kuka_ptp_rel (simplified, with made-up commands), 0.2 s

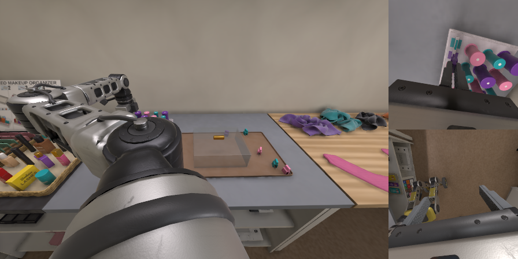R joints 17 136 2 97 138 -104 6, 281 -412 1224, 0 0 -100, 0 -100 0, 110. L joints 90 139 -93 75 91 -87 99, -49 700 914, 0 0 -100, 31 95 0, 7. Torso joints 384. Base. Head 71 36. Camera 68 83 1274, 26 77 -58, 95 -32 0

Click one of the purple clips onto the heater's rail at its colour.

R: PTP_REL {A1 0.00, A2 0.06, A3 0.05, A4 0.04, A5 0.05, A6 0.00, A7 0.06}
L: PTP_REL {A1 1.38, A2 -0.32, A3 -2.39, A4 -0.64, A5 -0.55, A6 1.53, A7 -0.79}
L: GRIP(0.0)
